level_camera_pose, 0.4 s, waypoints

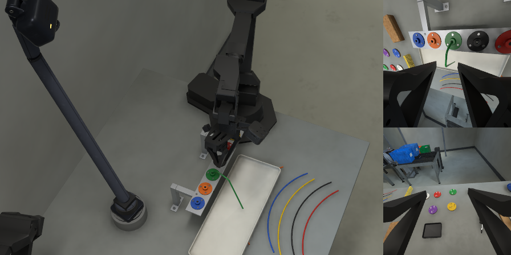R -354 1164 227, 86 40 -32, -37 7 -92, 66. L -7 1304 822, -8 92 -37, 50 36 79, 34. Camera 1482, -6 81 58, 100 7 0
R411791307586540468463507408066 L498826456492592463550536579034

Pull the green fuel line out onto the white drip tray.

L498835450493592461551537578034
